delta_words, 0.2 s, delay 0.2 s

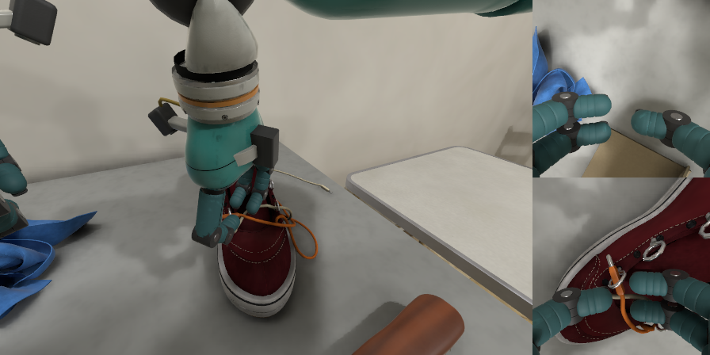R -32 185 222, 1 97 25, 40 -23 88, 12, tips 0 -15 129, 12 14 130, -12 14 130. L -194 108 139, -5 99 16, 75 15 -64, 14, tips 0 16 129, 12 -15 130, -12 -15 131. Base. Head -12 30. Camera 1061, 0 50 86, 100 0 0

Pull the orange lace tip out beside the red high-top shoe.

R right 2 up 13 near 3 open 1t500500500i500501500m500500500 L right 0 open 1t500500500i500500500m500500500 B500500500
